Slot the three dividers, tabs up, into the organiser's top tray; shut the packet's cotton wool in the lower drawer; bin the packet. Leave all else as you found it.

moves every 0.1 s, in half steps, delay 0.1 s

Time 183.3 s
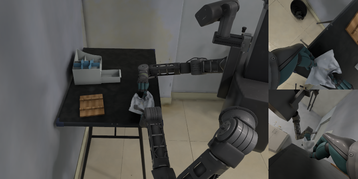C538 R517733534497560420487421440000t515541625i517552626m507545563r490543556e600702567 L517729492508525596523405523000t519454625i522443628m505462621r487453622e538720368

Lt497509499i499497499m499480504r500486500
L498500502t496517500i498493498m499476504r500485500
L499498494t496520500i498493497m499476505
L499498480t495520500m499479504
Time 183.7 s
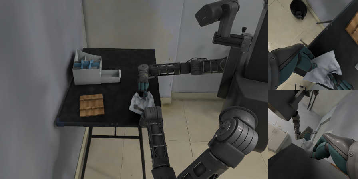C538 R517733535497560420487421440000t515541625i517552626m507545563r490543556e600702567 L516729493508525596523405523008t517463624i522433627m504446622r487438621e538720369

L497498464t499506500m500489502
L496498456t500499500i500501500m500500501
L493478465496500499500i500502501m500505500
L487450482488500500500e467472507
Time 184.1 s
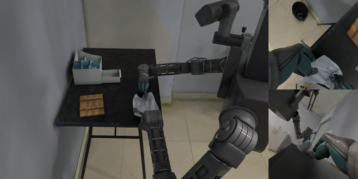C538 R517733535497560420487421440000t515541625i517552626m507545563r490543556e600702567 L516728485507526596523406524024t515473624i521435625m504432626r487436622e539719363

L481430507480500499500e442466549
L478428529473498498500e432464587
L483450551469496494500e435466612
L491480566467494493500
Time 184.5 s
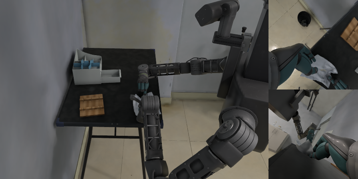C538 R517733535497560420487421440000t515541625i517552626m507545563r490543556e600702566 L512715487507540591521410538020t515471624i521436625m504435625r487436622e529713371

L497506575465492493500
L497514579465492493500
L495514579466492491500
L495514578466492491500e506464624
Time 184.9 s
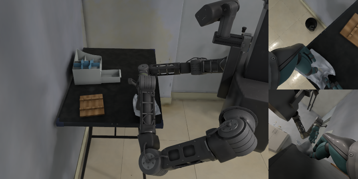C538 R517733535497560420487421440000t515541625i517552626m507545563r490543556e600702567 L511717502505562579514422561020t515471624i521436625m504435625r487436622e521706397

L498512567471492492500e514466609
L502510554477494495500
L499508533486496498500
L498504512494498499500
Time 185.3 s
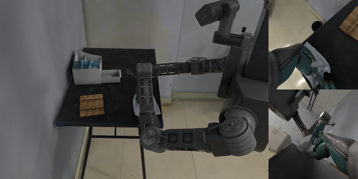C538 R517733535497560420487421440000t515541625i517552626m507545563r490543556e600702566 L511720515506576565507434575020t515471624i521436625m504435625r487436622e523699419

L498502500498498500500
L500500498
hold
L505510507498500500500
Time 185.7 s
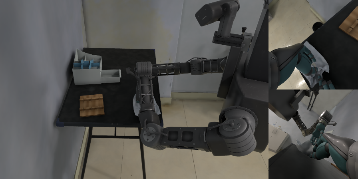C538 R517733535497560420487421440000t515541625i517552626m507545563r490543556e600702566 L510720516505577564506436576020t515471624i521436625m504435625r487436622e524697422

L513526520492500501500
L518536526492500501500
L514536524494500501500
L505532520e504494516
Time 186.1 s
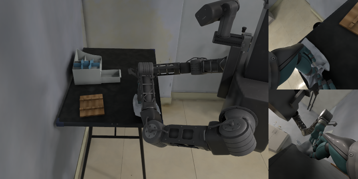C538 R517733535497560420487421440000t515541625i517552626m507545563r490543556e600702566 L513726519505579561507439579020t515471624i521436625m504435625r487436622e526697426

L501524520e500488512
L499514520e500486514
L501510522e502486516
L500506516e502490512
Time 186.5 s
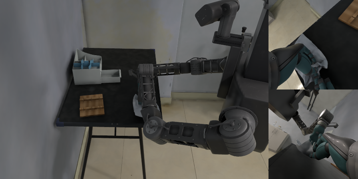C538 R517733535497560420487421440000t515541625i517552626m507545563r490543556e600702567 L513730524504580560507440580020t515471624i521436625m504435625r487436622e526695429

L499502508e501494506
hold
hold
hold
Li500501500m500501500r500501500
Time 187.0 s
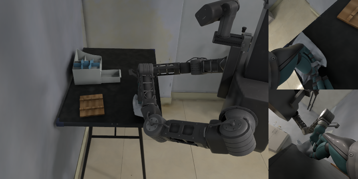C538 R517733535497560420487421440000t515541625i517552626m507545563r490543556e600702566 L513731525504580560507440580020t515471624i521436625m504435625r487436622e527694431

L500502500t500497500i500505500m500505500r500505500
hold
L500504500t500496500i500506500m500505500r501505500
L500504498t500497501i500506500m500505500r501505500
L500504498t500497501i500506500m500505500r500505500
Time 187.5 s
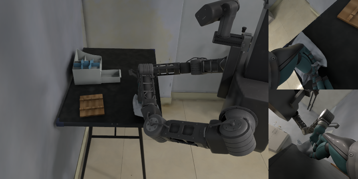C538 R517733535497560420487421440000t515541625i517552626m507545563r490543556e600702566 L513731525504580560507440580011t515468624i521442626m504441625r488441622e527694431

L499504496t500496500i500506500m500505500r500505500
L499504496t500494500i500506500m500506500r500505500
L499504496t500494500i500506499m500506500r500505500
Lt500494500i500506499m500506500r500505500
